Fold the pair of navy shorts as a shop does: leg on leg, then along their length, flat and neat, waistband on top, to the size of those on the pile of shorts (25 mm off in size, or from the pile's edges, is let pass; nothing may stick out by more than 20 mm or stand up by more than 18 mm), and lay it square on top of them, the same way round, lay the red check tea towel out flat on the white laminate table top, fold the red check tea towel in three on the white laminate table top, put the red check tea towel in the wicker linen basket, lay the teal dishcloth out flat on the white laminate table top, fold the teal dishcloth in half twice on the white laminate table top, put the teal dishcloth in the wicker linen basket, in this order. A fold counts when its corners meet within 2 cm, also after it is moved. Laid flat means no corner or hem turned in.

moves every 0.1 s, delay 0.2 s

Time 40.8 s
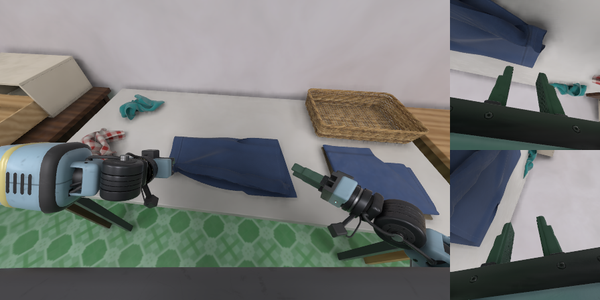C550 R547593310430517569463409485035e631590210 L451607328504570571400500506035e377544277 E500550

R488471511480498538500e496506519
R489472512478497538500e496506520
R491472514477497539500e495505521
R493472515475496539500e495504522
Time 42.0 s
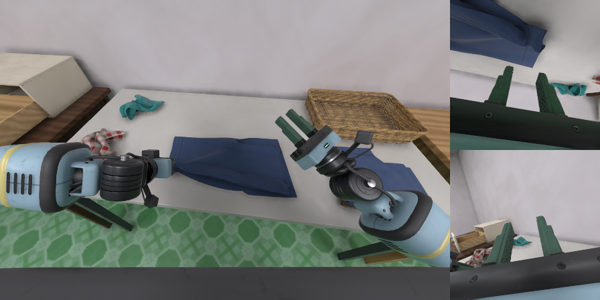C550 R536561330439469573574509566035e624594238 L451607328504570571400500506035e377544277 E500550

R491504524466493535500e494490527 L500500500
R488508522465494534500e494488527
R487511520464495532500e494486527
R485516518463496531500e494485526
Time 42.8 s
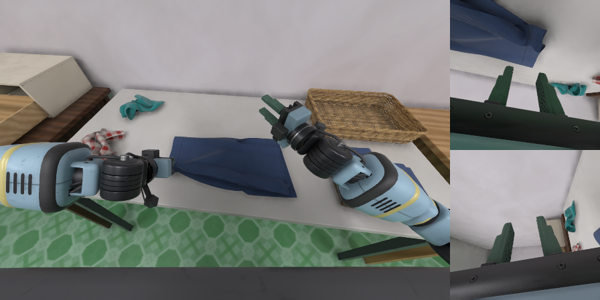C550 R527567349448497586498600503035e618585261 L451607328504570571400500506035e377544277 E500550

R486524500463505520500e494478521
R489525496463507517500e494477520
R491524493464509514500e494476519
R493524490465510512500e494476518
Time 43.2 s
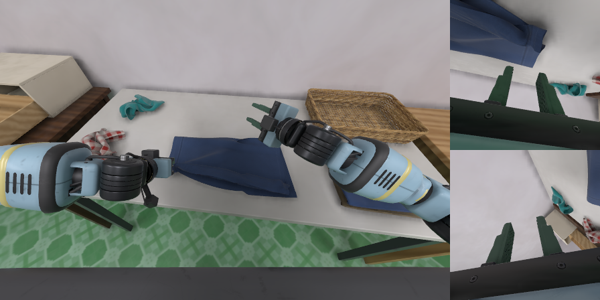C550 R521576351448522583468585458035e616577271 L451607328504570571400500506035e377544277 E500550

R496522488467512510500e495475516
R499521485468514508500e495475514
R502517483470515506500e495476512
R504516482471515503500e496475511
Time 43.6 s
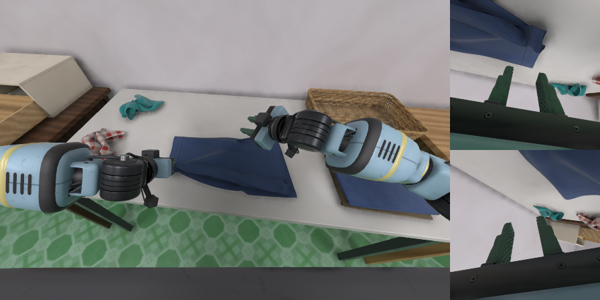C550 R518586348451552570445544429035e613567278 L451607328504570571400500506035e377544277 E500550

R506514481473516502500e495475510
R508510480475517500500e495476509
R511508479476517499500e496477507
R512505479478517498500e496476506
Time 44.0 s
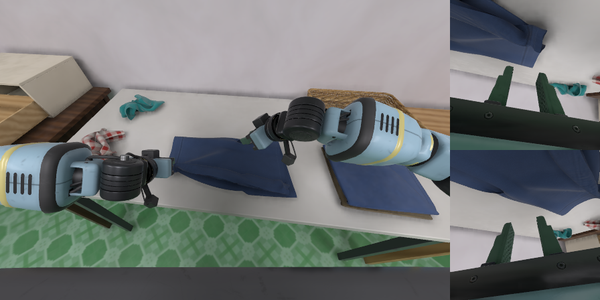C550 R519595339462578549424504435035e611556283 L451607328504570571400500506035e377544277 E500550

R512503480480517496500e494479506
R512501480481517495500e495480505
R512499481483516495500e497480503
R512498482485515495500e497482502
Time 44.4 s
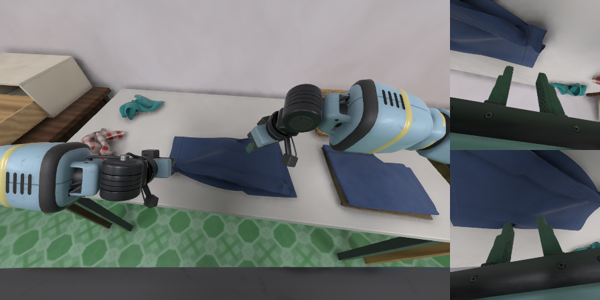C550 R524597331475592529410488458035e609547286 L451607328504570571400500506035e377544277 E500550

R512496483487514495500e498483501
R511496485488514495500e498485501
R510495486489513495500e497486501
R509494487491511495500e496486501
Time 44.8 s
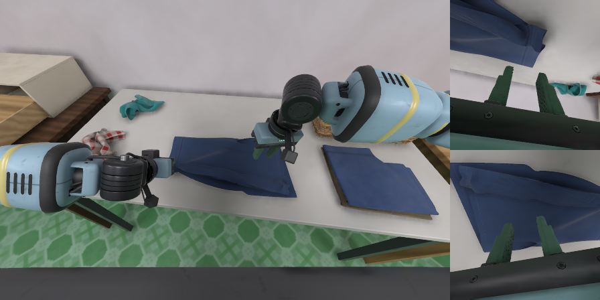C550 R529596323486598512402488483035e608539287 L451607328504570571400500506035e377544277 E500550

R508494489492509495500e498487500
R507496490493508496500e498490500
R506495492494507496500
R505496494496506497500
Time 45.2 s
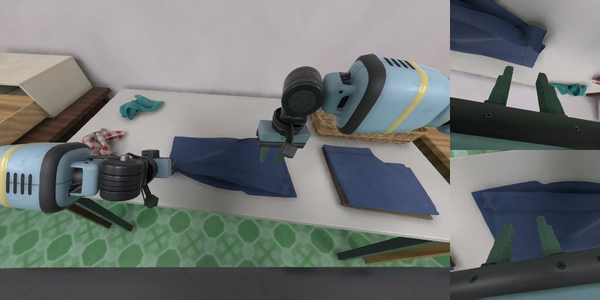C550 R533594317494600499400494502035e607533287 L451607328504570571400500506035e377544277 E500550

R503497495497504498500
R502498497498503499500
R501499499
hold
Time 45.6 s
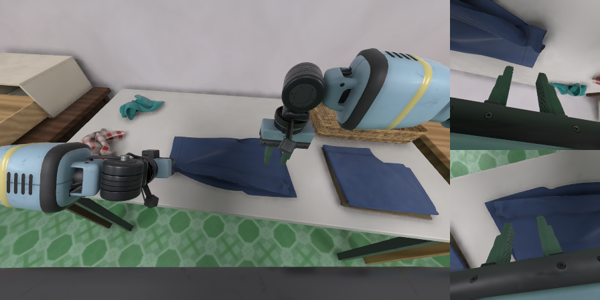C550 R536593314498600492401499511035e606531287 L451607328504570571400500506035e377544277 E500550

hold
R500500500500500500540 L502499500496500501540
R500501500500500499540 L505497499492501501540
R500501500500500499540 L510495499488501501540
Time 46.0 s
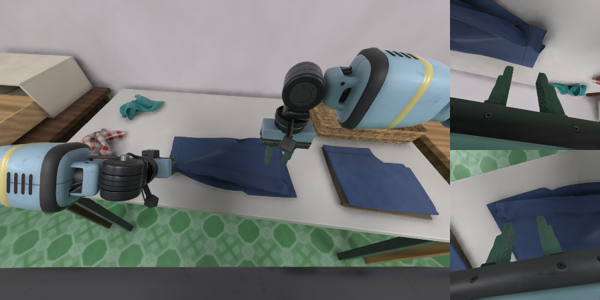C550 R536592314499600492401500512035e606531287 L451608328504571570400500506035e377544277 E500550

R500501500500500500540 L512493498485501501540
R500502500500500500540 L513492498484501501540
R501502500499500500530 L513492497484501501527
R500502500 L513492497483501502500
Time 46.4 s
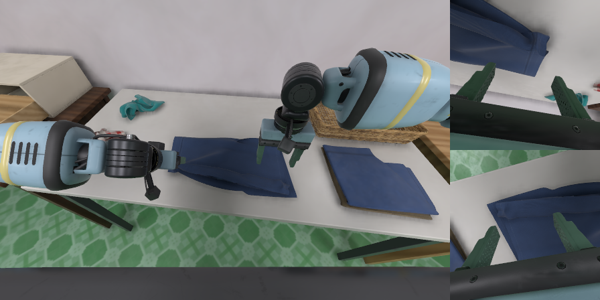C550 R536593314499600492401500512087e606531287 L456605327504583556400499507091e381540280 E500550

L513492497483501502500e519486513
R500502500e500497500 L514492497483501501500e519487512
L513492497483501501500
R500501500 L513491497484501501500
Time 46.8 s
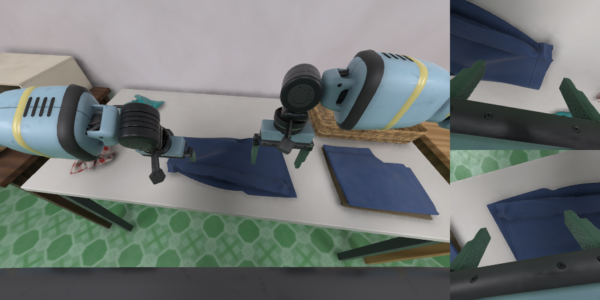C550 R536593314499600491401500513110e606531287 L461601326502594534400499509110e388533285 E500550

R500502500 L513491497484501502500
R500502500 L513491496483501502500
R500501500 L512491496484501501500
R500501500 L510492497487501501500
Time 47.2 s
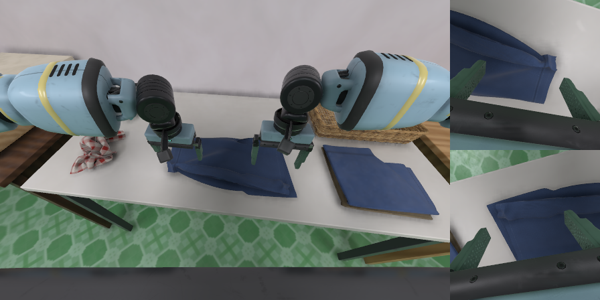C550 R536594314499600491401501512110e606530287 L467598325500600510401499511110e396531290 E500550

L507494498491501501500
L504497499495500500500
L501500500498500500500
hold
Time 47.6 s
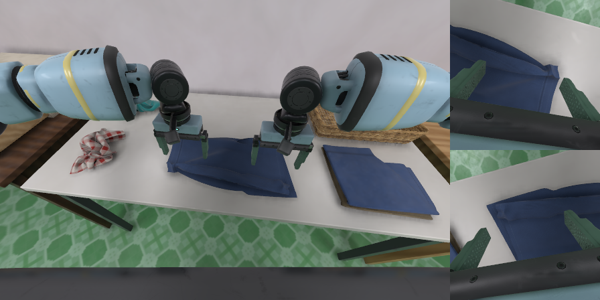C550 R536594314499600491401500512110e606531287 L471594324499600493401500513110e403530293 E500550

hold
R500505503501501500500 L501505504501500500500
R499511507501502500500 L504510508e506503503
R499517511501502499500 L506517512501500500500e511504505
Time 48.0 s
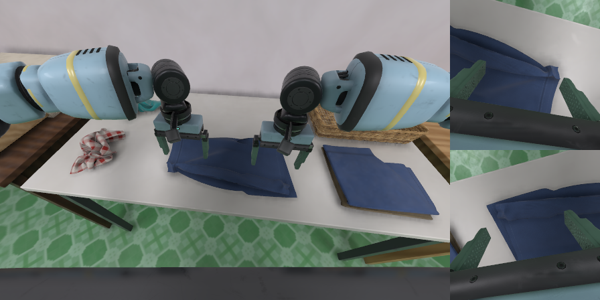C550 R536594314499600491401500513110e606531287 L471595324499600492401500513110e404531294 E500550

R499521514502503499500 L507521516502500500500e513508506
R499523515502504500500 L508522518503501499500
R499524515502504500500 L509524518503501499500
R499523515503503500500 L509522518
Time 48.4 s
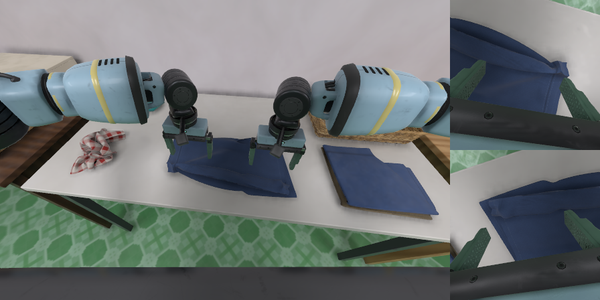C550 R536601318500600493401501516110e604534289 L473601329499600493401500513110e408533296 E500550

R500523515503503500500 L508523517502500500500
R500523515502503499500 L508523518503500500500
R499523515502503499500 L508523517503501499500
R498523514503503500500 L508523516
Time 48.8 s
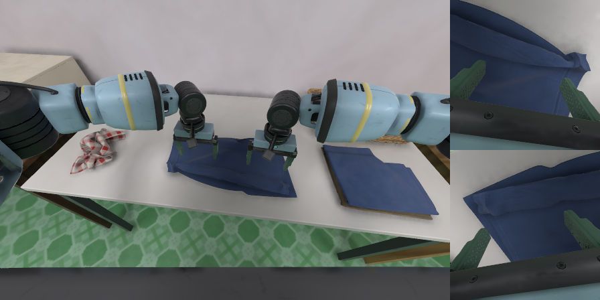C550 R535611324500600496402500521110e601539291 L477611336499600496401500514110e414540298 E500550

R499524512502503500500e493509503 L507523515502500500500
R500526508501502500500 L505525510502500500500
R500526504501501500500 L502527505e509512501
R500523501 L500523502
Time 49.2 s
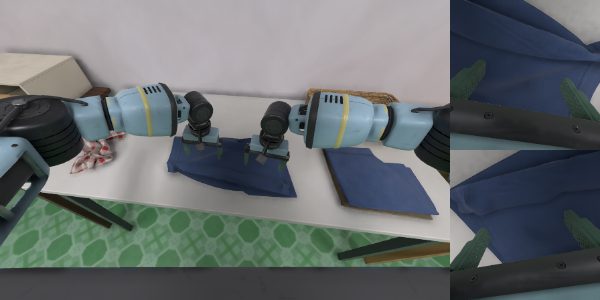C550 R535622330500600499403501525110e597544293 L480621343500600499401500514110e421546300 E500550

R500517501 L501516500
R500508500 L500508500
R500502500
hold
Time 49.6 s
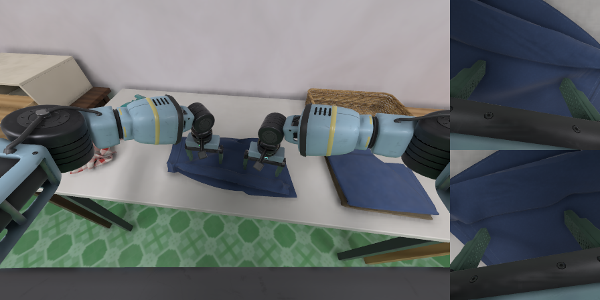C550 R535632331500600499404501526110e596550293 L481632345500600500401500514110e424551300 E500550

hold
R500500497 L500500496
R500500493 L500500493
R500500489 L500500489
R500500486 L500500486
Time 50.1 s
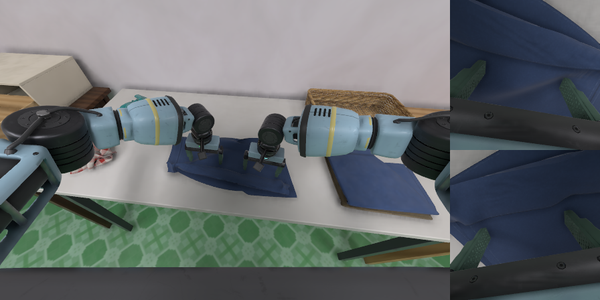C550 R535632331500600500404500526110e596550293 L481632344500600500401500514110e424551299 E500550

R500500484 L500501484
R500500484 L500501484
R500500484 L500500484
R500500484e505496498 L500500485
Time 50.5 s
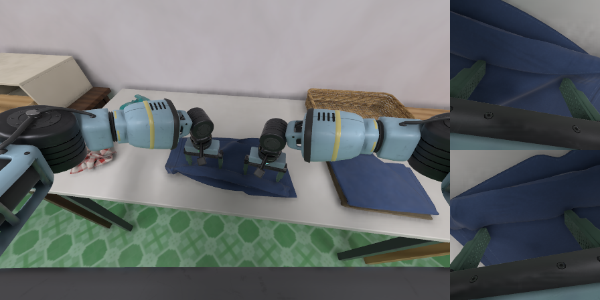C550 R535632325500600500404500526110e598550292 L481632339500600500401500514110e420551299 E500550

R500500484 L500500484
R500500485 L500500484
R501501485 L500500484e495495499
R501501484 L500500485
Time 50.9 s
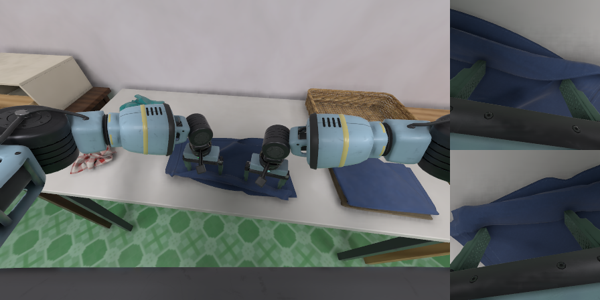C550 R535632319500600500403500526110e601549291 L481632333500600500401500514110e417550298 E500550

R500500484 L500500485
R500500484 L500501484
R500500485 L500501484
R500500485 L500500484
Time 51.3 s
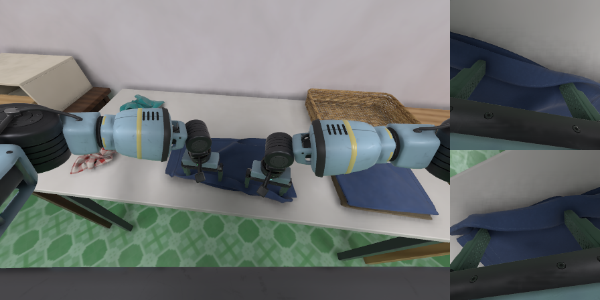C550 R535632312500600500404500526110e603549290 L481632325500600500401500514110e414549298 E500550

R500500484 L500500484
R500500485 L500500485
R500500488 L500501488
R500500491 L500501491
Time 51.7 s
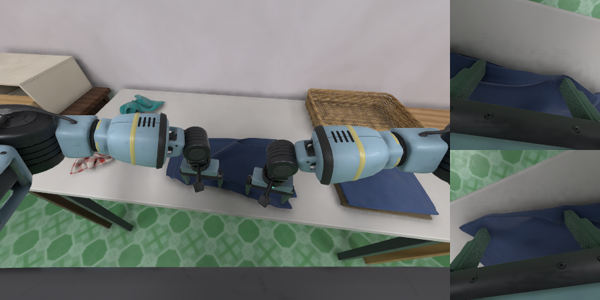C550 R535632305500600500404500526110e605550288 L481632318500600500401500514110e412549297 E500550

hold
hold
L500500500
R500500500
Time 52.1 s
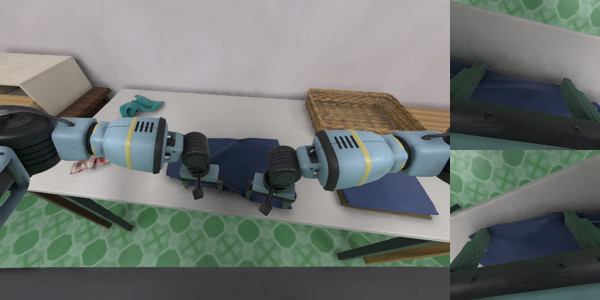C550 R535632301500600500404500526110e605550288 L481632314500600500401500514110e411549297 E500550

hold
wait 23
R500500493e499496501 L500500496
R501499487e500497500 L499499492
R502492489500499500500 L498492492e497492500
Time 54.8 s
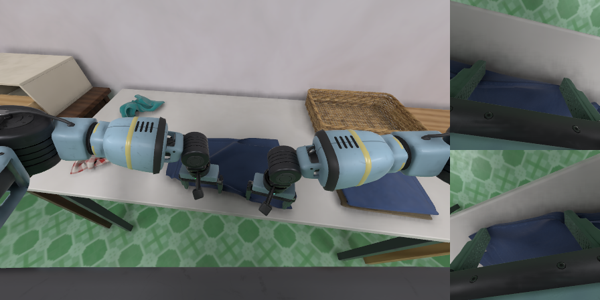C550 R535632301500600499404500526110e605550288 L481632314500600500401500514110e411549297 E500550

R504484495499498500500 L497485494499499500500
R504476503498497500500 L497479498498499501500
R505473510497497500500 L496476501497499501500
R505472513497497500500 L495475503497499500500
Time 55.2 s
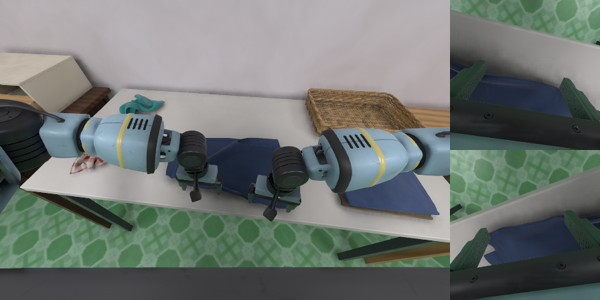C550 R536627297500600499403501524110e607547287 L480627311500600499401500513110e410546297 E500550

R505471513497497501500 L495475503497499500500
R505471512497497501500e503483497 L495475503497499500500
R506472512497497500500 L496474503497499500500
R505472513497497500500 L495474503497499501500
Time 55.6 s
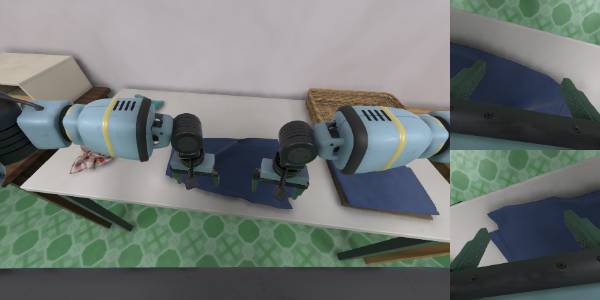C550 R538614302499600495402500520110e610541286 L478616312500600495401500512110e407541296 E500550

R505472513497497501500 L495475503e497485498
R506471513497497501500 L495475503498499500500e498486498
R506471512498497500500 L496475503497499500500e498488498
R505471513498497500500 L495474503497499500500e499488498
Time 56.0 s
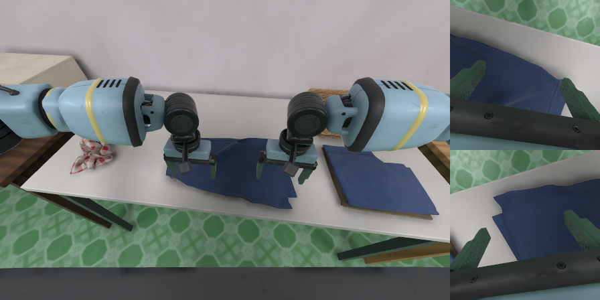C550 R540604307499600491401501516110e611535284 L476607313499600492401500511110e405536295 E500550

R505473513497497500500 L495476503497499501500
R504477510498497500500 L496480503
R503484507499498500500 L498486501498500500500
R501492504 L499492500499500500500
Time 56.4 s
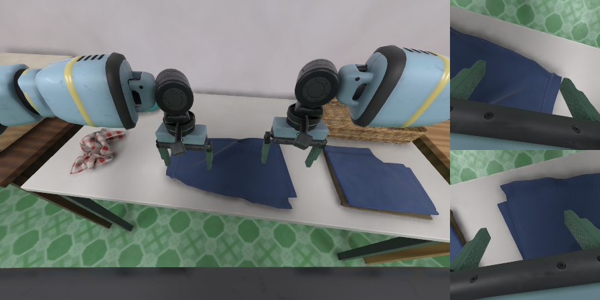C550 R543590314499599487401501511110e611530284 L474595315499599487400500509110e404530294 E500550

R500498501
hold
hold
R501508498502500500492 L496507504503500500492
R502517495505500500500 L492515507506499499500
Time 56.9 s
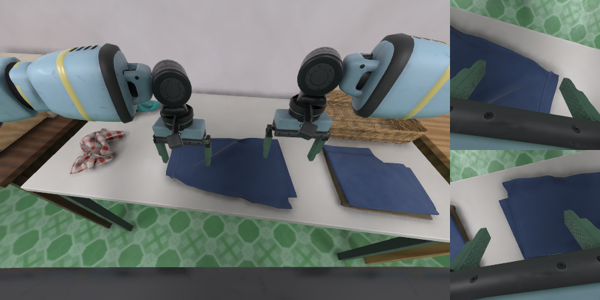C550 R543587315499599486400501509110e610528284 L473592315499599486400500509110e404529293 E500550

R503527491509500499500e510507494 L487524510509499499492
R503533489512500498492e510509493 L483529513512499499492e484510494
R503536488513500498500e510511494 L482531514513499499492e484510493
R503536488513501499492e509513495 L482531514513499499492e484511492
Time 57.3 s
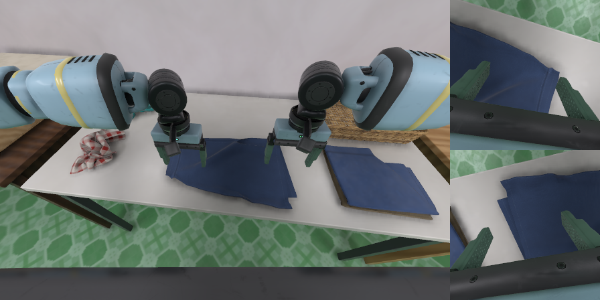C550 R544594313500600493400501509102e613530282 L470598318500600494400500508099e400531292 E500550

R504536488513501499500e507516496 L482532514513499499492
R504536488513500499492e505518497 L482531514513500499492
R503536487513500499500 L482530514513500500492
R503534488513500499492 L482530514513499500492
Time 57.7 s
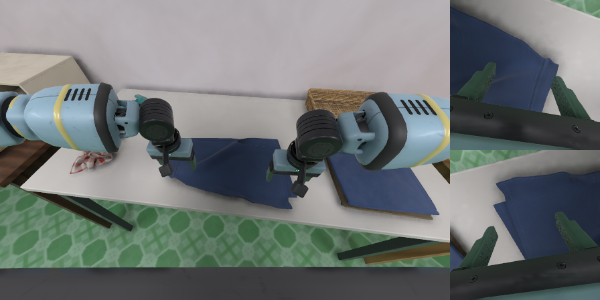C550 R545609307502599513401501510086e616536281 L462611324501599514400500507083e393536289 E500550

R502528490511500499500 L486525511510499499492
R501519493508500500492 L490517508507499499492
R501510497504500500500 L495508504504500500492
R501503499501500500492 L498503501502500500492
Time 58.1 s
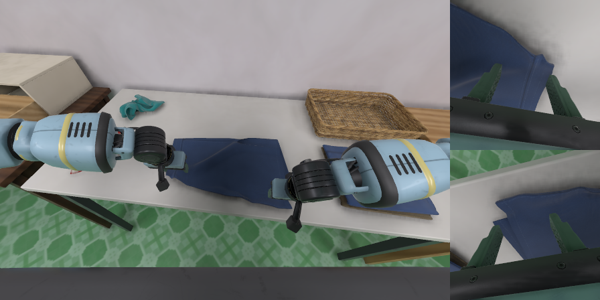C550 R547623302504596528401501511070e617546280 L456623329501596529400499506066e388544286 E500550

L500500500501500500492
R500500500500500500492 L500500500500500500492
L500500500500500500492
R500500500500500500492 L500499500500500500492
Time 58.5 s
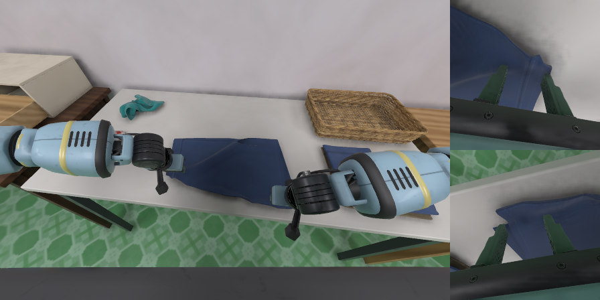C550 R547626301504594534401500511054e617548280 L454626330502594534400500506050e387545285 E500550

L500499500500500500493
L500500500
R500503501 L500503501
R500506501 L500506501
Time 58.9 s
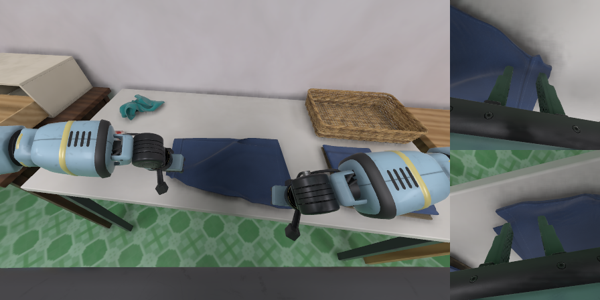C550 R547626301504594534401500511038e617548280 L454626330502594534400500506036e387545285 E500550

R499509500 L500509501
R499511499500500499497e495504504 L500511500
R499512500e495504504 L500512500
R499511501e497506502 L500512501
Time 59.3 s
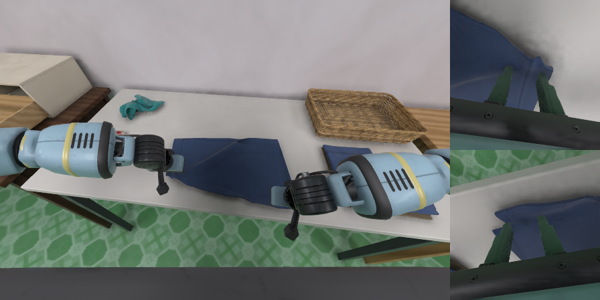C550 R547628301504594534401500511038e616549280 L454628331502594535400500506036e388546285 E500550

R499510500e498506501 L500510501
R499508499e499504501 L500507500
L500503500
hold
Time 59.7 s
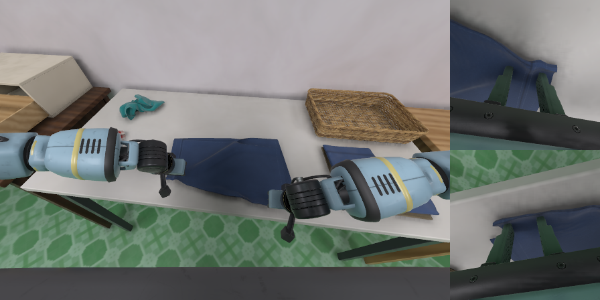C550 R546633301505594533401501511035e615552281 L454633331502594534400500506036e389549286 E500550

hold
R500502500500500500497 L500503500500500500497
hold
R501502500499500500497 L500503500499500500497
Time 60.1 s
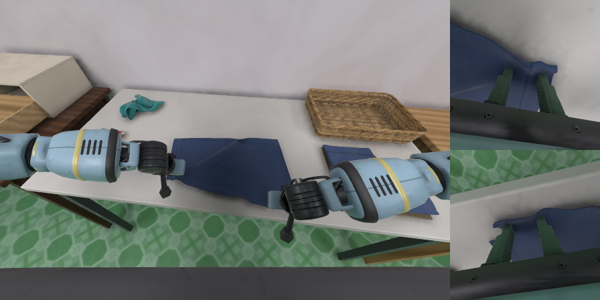C550 R546634301505594534401501511034e614552282 L454633331502594535400500506036e389549286 E500550

hold
R501502500500500500497 L500503500500500500497
hold
R501502500500500500497 L500503500499500500497
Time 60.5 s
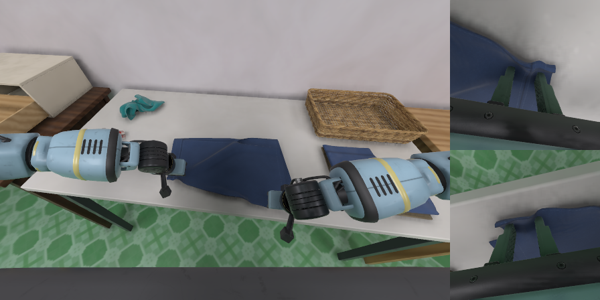C550 R546634301504594534401501511027e615552281 L454633331502594535400500506028e389549286 E500550

hold
R500502500499500500497 L500503500500500499497
hold
R500502500500500500497 L500503499500500500497
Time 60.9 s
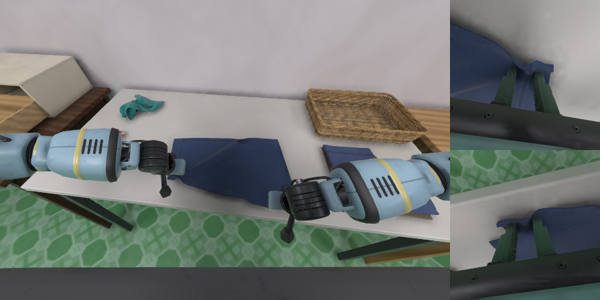C550 R546634301504594534401500510021e615552281 L454633331502594534400500506023e389549286 E500550

hold
R501502500499501500497 L500503500499500500497
hold
R501502501500500500497 L500503500499500500497
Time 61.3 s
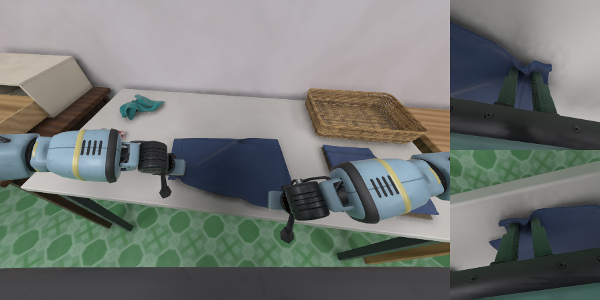C550 R546634301504594534401500511016e615552281 L454633331502594535400500506019e389550286 E500550

hold
R501502500500500500497 L500503499500500500497
hold
R500502500499500500497 L500503500500500500497
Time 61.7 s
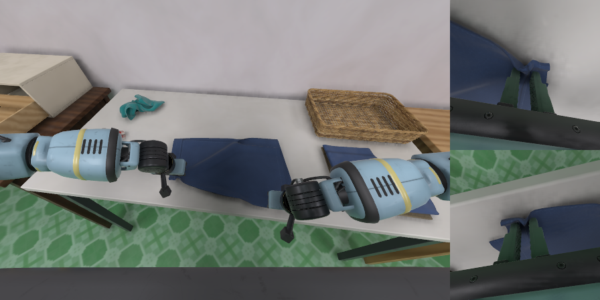C550 R546634301504594534401500511014e615552281 L454633331501594534400500506016e389549286 E500550

hold
R500502500500500499497 L500503500499500499497
hold
L500503499500500500497
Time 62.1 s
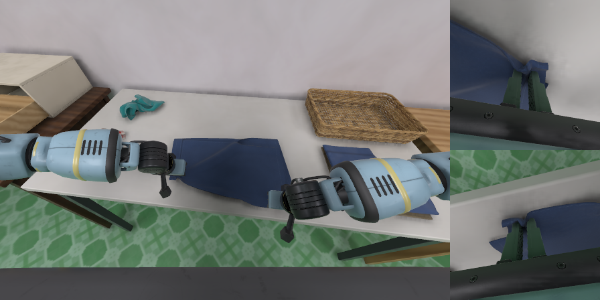C550 R546634301504594534401500511005e615552281 L454633331501594535400499506009e389550286 E500550

R501502500
hold
R501502500499500500507 L500503500499500500500
hold
hold
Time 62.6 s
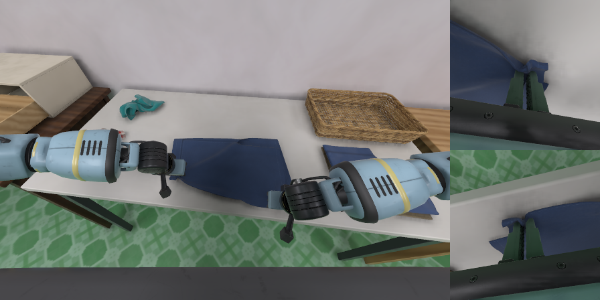C550 R546634301504594534401501511005e614552281 L454633331502594535400500506007e389550286 E500550

R501502500500500500500
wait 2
R501496502498500500505 L500499500498500500500e502495502
R501489505497500500500 L500495502497500500500
R500481509495499500500 L501489504495500500500
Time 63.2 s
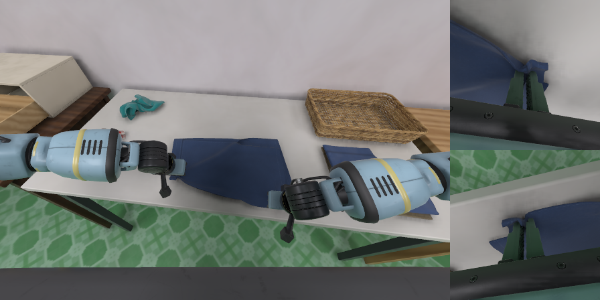C550 R546634301504594534401500511006e615552281 L454633331502594535400500506007e389550286 E500550

R500475510494499500500 L501485505494500500500
R500472511494499501500e503477499 L500482506494500500500
R501472511494499501500 L500483506494500500500
R501473512494499500500 L501483507494500500500
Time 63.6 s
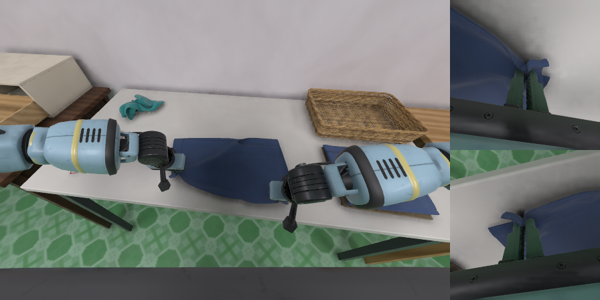C550 R546626304504596528400501510005e616546281 L454629332502596529400500506007e390546287 E500550

R501474513494499500500 L500484507494500501500
R500475515494499501500 L500484509494499501500
R500475517494499501500 L501485509494499500500
R501477518493499500500 L501487510493499500500
